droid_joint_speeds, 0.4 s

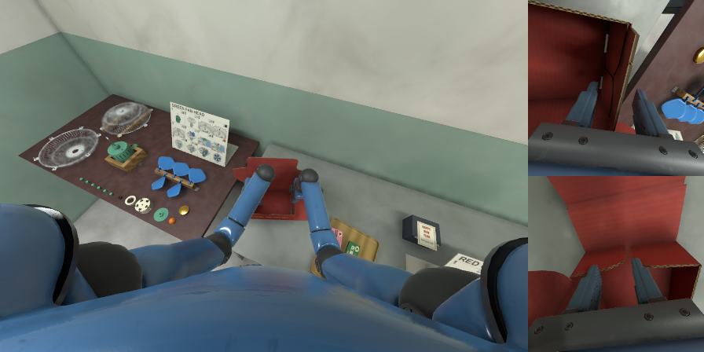R joints -9 10 85 6 -89 -84, 511 -123 83, 10 12 -99, -99 -4 -10, 45. L joints -26 14 85 -22 -106 22, 487 109 127, 4 38 -93, -3 93 37, 50. Torso joints 777. Base. Camera 96 5 911, 54 4 -84, 7 -100 0

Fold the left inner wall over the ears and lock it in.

[0.00, 0.00, 0.00, 0.00, 0.00, 0.00, 0.52, 0.13, -0.07, 0.19, 0.13, -0.03, -0.12, 0.47, 0.000, 0.000, 0.000, 0.000]
